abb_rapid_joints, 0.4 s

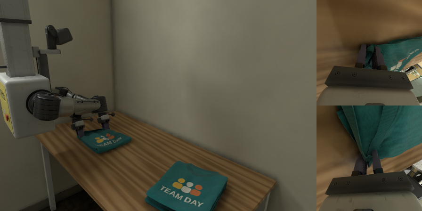R joints 77 -21 -114 77 87 -92 101, 335 159 19, 0 -41 -91, 1 -91 41, 18. L joints 67 41 -90 91 89 -57 -134, 537 159 19, 1 -40 -92, 2 -92 40, 19. Torso joints 279. Base. Camera -215 -1240 690, 65 70 -29, 74 -67 3
T_ROB_R: MoveAbsJ [77.1,-21.0,-114.1,77.2,86.7,-92.2,100.7], vmax, fine, tool0;
T_ROB_R: g_MoveTo 17.6;
T_ROB_L: MoveAbsJ [67.0,40.8,-90.0,90.5,88.7,-57.3,-133.9], vmax, fine, tool0;
T_ROB_L: g_MoveTo 18.8;
Set_torso [279.2];
Set_base [0.0,0.0,0.0];

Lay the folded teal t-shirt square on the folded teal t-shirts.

T_ROB_R: MoveAbsJ [77.0,-20.8,-114.1,77.6,86.6,-92.1,100.9], vmax, fine, tool0;
T_ROB_R: g_MoveTo 10.2;
T_ROB_L: MoveAbsJ [66.8,40.7,-89.9,90.3,88.9,-57.0,-134.1], vmax, fine, tool0;
T_ROB_L: g_MoveTo 11.5;
Set_base [-0.1,0.0,0.0];
